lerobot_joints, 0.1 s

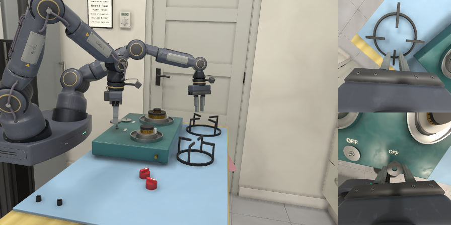R joints -25 32 15 110 -29 56 37, 357 -6 975, -1 -1 -100, 38 -93 0, 45. L joints 5 57 -18 39 3 76 -62, 665 336 971, 9 -11 -99, -74 -67 0, 23. Torso joints 531. Base. Camera 763 -989 1274, -18 95 -24, 98 20 5
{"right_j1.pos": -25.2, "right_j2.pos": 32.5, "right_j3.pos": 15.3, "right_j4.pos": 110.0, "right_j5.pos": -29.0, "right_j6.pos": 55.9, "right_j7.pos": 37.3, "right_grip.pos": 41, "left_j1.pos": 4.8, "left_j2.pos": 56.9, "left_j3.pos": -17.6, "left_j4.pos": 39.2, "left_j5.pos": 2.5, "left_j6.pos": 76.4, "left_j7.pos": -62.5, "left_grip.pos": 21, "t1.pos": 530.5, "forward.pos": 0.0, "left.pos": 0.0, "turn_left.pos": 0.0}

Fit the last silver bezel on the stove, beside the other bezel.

{"right_j1.pos": -26.5, "right_j2.pos": 34.7, "right_j3.pos": 15.1, "right_j4.pos": 109.0, "right_j5.pos": -29.4, "right_j6.pos": 54.8, "right_j7.pos": 38.9, "right_grip.pos": 32, "left_j1.pos": 4.8, "left_j2.pos": 56.9, "left_j3.pos": -17.6, "left_j4.pos": 39.1, "left_j5.pos": 2.5, "left_j6.pos": 76.4, "left_j7.pos": -62.5, "left_grip.pos": 21, "t1.pos": 530.6, "forward.pos": 0.0, "left.pos": 0.0, "turn_left.pos": 0.0}
